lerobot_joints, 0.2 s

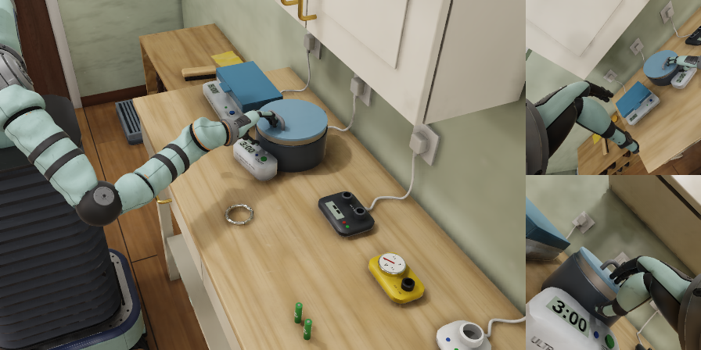R joints 27 50 -27 99 13 -29 57, 608 -263 98, 63 15 -76, 74 17 65, 50, tips 13 8 104, 17 70 106, 3 70 106. L joints 141 46 -88 105 130 -98 118, 405 -13 419, 0 0 -100, -100 0 0, 81, tips 13 10 103, 18 -89 104, 3 -89 105. Torso joints 269. Camera 161 -1309 900, 30 71 -64, 92 -39 0
{"right_j1.pos": 26.7, "right_j2.pos": 49.7, "right_j3.pos": -26.6, "right_j4.pos": 99.4, "right_j5.pos": 13.1, "right_j6.pos": -29.1, "right_j7.pos": 56.7, "right_grip.pos": 62, "right_thumb_x.pos": 12.9, "right_thumb_y.pos": 7.7, "right_thumb_z.pos": 104.2, "right_index_x.pos": 17.2, "right_index_y.pos": 70.4, "right_index_z.pos": 105.9, "right_middle_x.pos": 3.1, "right_middle_y.pos": 69.9, "right_middle_z.pos": 105.6, "left_j1.pos": 140.9, "left_j2.pos": 46.5, "left_j3.pos": -87.8, "left_j4.pos": 104.7, "left_j5.pos": 130.4, "left_j6.pos": -98.1, "left_j7.pos": 117.5, "left_grip.pos": 100, "left_thumb_x.pos": 12.7, "left_thumb_y.pos": 10.3, "left_thumb_z.pos": 103.3, "left_index_x.pos": 17.8, "left_index_y.pos": -89.0, "left_index_z.pos": 104.3, "left_middle_x.pos": 3.4, "left_middle_y.pos": -89.5, "left_middle_z.pos": 105.3, "t1.pos": 268.7}

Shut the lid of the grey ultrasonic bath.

{"right_j1.pos": 25.3, "right_j2.pos": 52.5, "right_j3.pos": -25.9, "right_j4.pos": 103.2, "right_j5.pos": 15.1, "right_j6.pos": -30.8, "right_j7.pos": 57.3, "right_grip.pos": 63, "right_thumb_x.pos": 13.2, "right_thumb_y.pos": 7.7, "right_thumb_z.pos": 104.2, "right_index_x.pos": 17.2, "right_index_y.pos": 70.2, "right_index_z.pos": 105.9, "right_middle_x.pos": 4.2, "right_middle_y.pos": 71.9, "right_middle_z.pos": 104.6, "left_j1.pos": 141.0, "left_j2.pos": 46.5, "left_j3.pos": -87.8, "left_j4.pos": 104.8, "left_j5.pos": 130.5, "left_j6.pos": -98.2, "left_j7.pos": 117.6, "left_grip.pos": 100, "left_thumb_x.pos": 12.7, "left_thumb_y.pos": 10.3, "left_thumb_z.pos": 103.3, "left_index_x.pos": 17.8, "left_index_y.pos": -89.0, "left_index_z.pos": 104.3, "left_middle_x.pos": 3.4, "left_middle_y.pos": -89.5, "left_middle_z.pos": 105.3, "t1.pos": 268.7}
